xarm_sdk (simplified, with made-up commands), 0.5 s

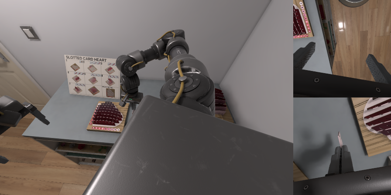R 332 -433 141, 0 0 -100, 98 19 0, 1. L 454 -56 394, 0 0 -100, 0 100 0, 110. Base. Head -66 49. Camera 82 -72 731, 27 -60 -75, -91 -41 0
right.set_servo_cartesian([331.5, -433.1, 141.4, -179.9, -0.1, 100.8])
right.set_gripper_position(11)
left.set_servo_cartesian([453.8, -56.3, 393.8, 179.9, 0.0, -180.0])
left.set_gripper_position(850)
base.move(0.0, 0.0, 0.0)
head.move(-65.5, 49.0)

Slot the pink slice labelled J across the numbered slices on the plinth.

right.set_servo_cartesian([416.5, -393.6, 141.6, -179.8, 0.0, 109.3])
right.set_gripper_position(0)
left.set_servo_cartesian([453.8, -56.0, 393.7, 180.0, -0.1, -180.0])
